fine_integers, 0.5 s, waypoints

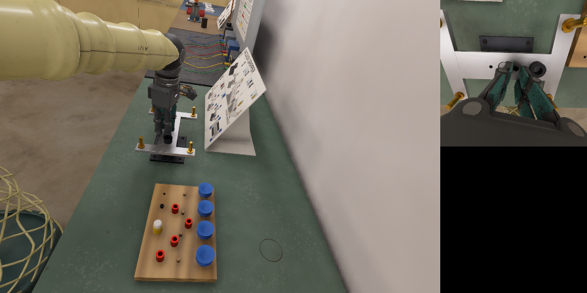R 745 23 957, -1 0 -100, -35 -94 0, 16. Camera 762 -584 1390, 21 75 -62, 98 -13 17
74469,2320,95715,30923,-5537,-167,1573

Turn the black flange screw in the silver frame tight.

74596,2651,95716,30169,-8673,-169,0
